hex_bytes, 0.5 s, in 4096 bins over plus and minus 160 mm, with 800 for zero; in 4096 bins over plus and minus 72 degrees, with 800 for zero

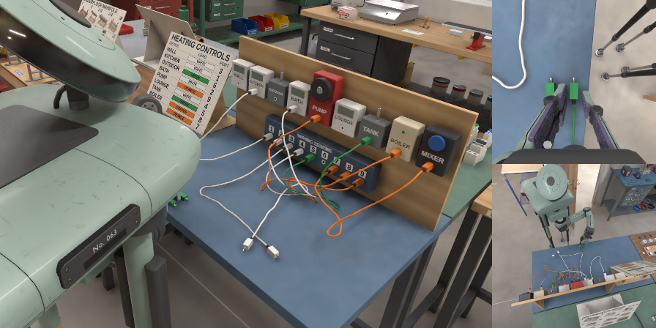R -178 684 929, 20 96 -18, -67 0 -75, 26. Base. Camera 1558, 3 52 85, 100 -5 0

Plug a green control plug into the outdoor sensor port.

7FD80280E8037FB801FFD800800800
